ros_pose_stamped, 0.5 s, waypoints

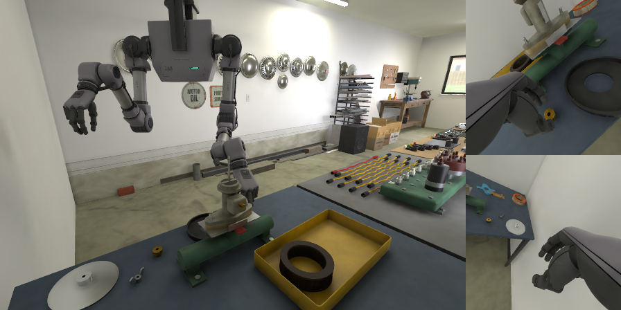R 410 -271 326, 0 0 -100, 100 0 0, 36, tips 15 21 124, 23 72 126, 5 72 125, -11 40 66, -27 38 59. L 447 274 45, 3 -6 -100, -89 -45 0, 37, tips 15 -21 125, 23 -73 126, 5 -72 125, -11 -40 66, -27 -38 59. Base. Camera 1164 283 466, -95 -5 -30, -5 100 -1
right_pose: {position: {x: 0.4095, y: -0.2711, z: 0.3262}, orientation: {x: -0.709, y: -0.706, z: 0.000, w: 0.001}}
right_gripper: {position: 0.0364}
right_thumb: {thumb_x: 0.0147, thumb_y: 0.0209, thumb_z: 0.1242}
right_index: {index_x: 0.0228, index_y: 0.0724, index_z: 0.1257}
right_middle: {middle_x: 0.0050, middle_y: 0.0723, middle_z: 0.1254}
right_ring: {ring_x: -0.0113, ring_y: 0.0404, ring_z: 0.0656}
right_little: {little_x: -0.0271, little_y: 0.0376, little_z: 0.0592}
left_pose: {position: {x: 0.4468, y: 0.2738, z: 0.0451}, orientation: {x: 0.850, y: -0.525, z: 0.026, w: 0.017}}
left_gripper: {position: 0.0366}
left_thumb: {thumb_x: 0.0149, thumb_y: -0.0211, thumb_z: 0.1246}
left_index: {index_x: 0.0228, index_y: -0.0729, index_z: 0.1258}
left_middle: {middle_x: 0.0050, middle_y: -0.0724, middle_z: 0.1251}
left_ring: {ring_x: -0.0113, ring_y: -0.0397, ring_z: 0.0656}
left_little: {little_x: -0.0271, little_y: -0.0377, little_z: 0.0591}
base: {forward: 0.0000, left: 0.0000, turn_left: 0.000}

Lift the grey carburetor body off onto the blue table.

right_thumb: {thumb_x: 0.0146, thumb_y: 0.0203, thumb_z: 0.1242}
right_index: {index_x: 0.0231, index_y: 0.0729, index_z: 0.1253}
right_middle: {middle_x: 0.0050, middle_y: 0.0729, middle_z: 0.1254}
right_ring: {ring_x: -0.0115, ring_y: 0.0403, ring_z: 0.0651}
right_little: {little_x: -0.0272, little_y: 0.0377, little_z: 0.0591}
left_pose: {position: {x: 0.4567, y: 0.2815, z: 0.0902}, orientation: {x: 0.847, y: -0.530, z: 0.027, w: 0.019}}
left_gripper: {position: 0.0565}
left_thumb: {thumb_x: 0.0148, thumb_y: -0.0096, thumb_z: 0.1246}
left_index: {index_x: 0.0239, index_y: -0.0838, index_z: 0.1259}
left_middle: {middle_x: 0.0050, middle_y: -0.0841, middle_z: 0.1251}
left_ring: {ring_x: -0.0114, ring_y: -0.0397, ring_z: 0.0653}
left_little: {little_x: -0.0271, little_y: -0.0376, little_z: 0.0592}
